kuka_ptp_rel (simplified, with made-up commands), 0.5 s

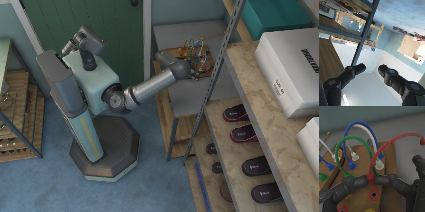R joints 125 25 -130 119 -73 -45 -59, 657 -214 845, 87 -24 -44, -35 -92 -18, 6, tips 0 -14 129, 23 77 146, 0 10 132, -23 84 143. L joints 36 28 -136 67 -69 41 -126, -82 306 407, -99 -9 -7, 11 -95 -30, 21, tips 0 20 145, 23 -101 130, 0 -19 147, -23 -102 129. Torso joints 480. Base. Camera -276 -877 2089, 38 39 -84, 76 -65 4

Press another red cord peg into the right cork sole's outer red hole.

R: PTP_REL {A1 0.81, A2 -12.69, A3 -5.56, A4 -0.06, A5 -8.80, A6 1.93, A7 11.10}
R: GRIP(0.0)
R: SET_thumb({thumb_x 0.0, thumb_y 1.2, thumb_z 0.2})
R: SET_index({index_x 0.0, index_y 1.0, index_z -0.6})
R: SET_middle({middle_x 0.0, middle_y -2.1, middle_z -1.1})
L: PTP_REL {A1 0.09, A2 0.17, A3 0.10, A4 0.32, A5 -0.01, A6 -0.16, A7 0.15}
L: GRIP(20.9)
